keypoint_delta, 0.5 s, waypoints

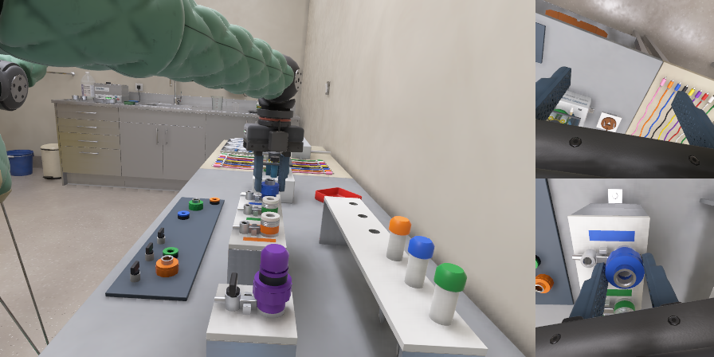R 17 187 639, 0 100 -1, 97 0 24, 38. L -303 -33 1169, 0 100 0, -13 0 99, 110. Base. Camera 335, 2 26 96, 100 -7 0

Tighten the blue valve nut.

R500500500485501498515501503 L500500500 B500500500
